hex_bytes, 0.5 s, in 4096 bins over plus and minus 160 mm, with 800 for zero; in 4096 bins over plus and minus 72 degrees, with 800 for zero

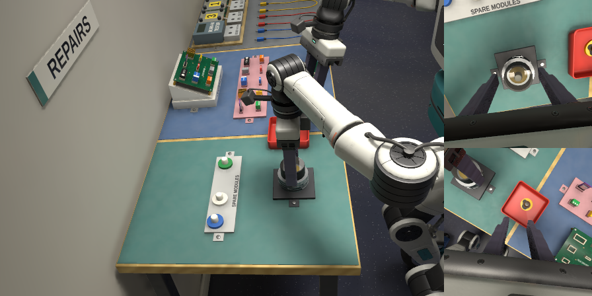R 118 645 886, -27 96 -8, -30 0 95, 38. L 53 709 708, 0 100 0, 16 0 99, 84. Camera 773, -11 66 75, 99 16 0

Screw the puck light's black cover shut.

7FF800800800800800B4766B61C4C27FA8B385F587
